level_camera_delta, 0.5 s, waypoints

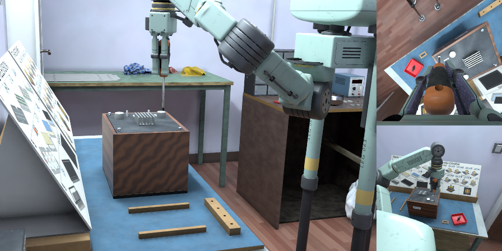R -65 141 1251, 1 100 0, -27 1 -96, 28. Base. Camera 441, 1 24 97, 100 -4 0

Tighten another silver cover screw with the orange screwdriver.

R500495498499438501472 B500500500
